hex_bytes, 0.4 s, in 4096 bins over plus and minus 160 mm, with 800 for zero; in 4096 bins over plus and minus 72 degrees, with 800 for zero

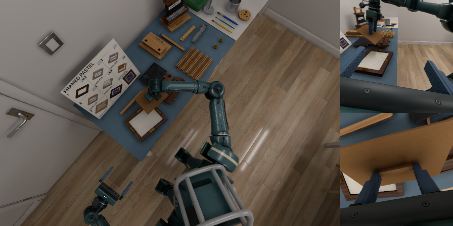R -98 1003 345, -14 99 8, 70 5 71, 59. L -240 929 -96, 60 7 80, 78 20 -60, 110. Base. Camera 1154, 0 97 24, 100 0 0

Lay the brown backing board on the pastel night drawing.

71458C99B7EA62F84483F800800800800800800000800800800
